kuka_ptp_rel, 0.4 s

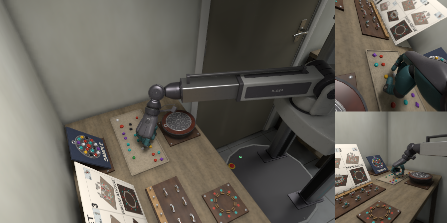R joints 14 87 206 35 -72 -71, 775 -73 32, 0 0 -100, 65 76 0, 7, tips 17 29 104, 18 66 105, 7 36 87, -9 31 78, -18 32 70. Torso joints 592. Base. Camera 882 548 828, -21 -69 -69, -96 29 0

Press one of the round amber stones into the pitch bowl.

PTP_REL {A1 0.00, A2 -1.38, A3 -0.6, A4 0.27, A5 1.13, A6 -0.83}
GRIP(6.7)
